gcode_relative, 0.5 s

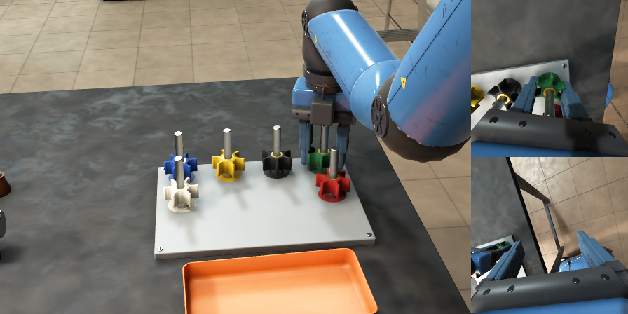R 583 -37 171, 32 11 -94, -25 -95 -20, 94. L 615 192 35, 0 0 -100, -45 -89 0, 44. Camera -226 497 571, 84 -16 -52, -21 -98 -3

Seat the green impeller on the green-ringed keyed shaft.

T2 G91 G1 X0.0 Y0.0 Z0.0 A0.0 B0.0 C0.0 S55.7
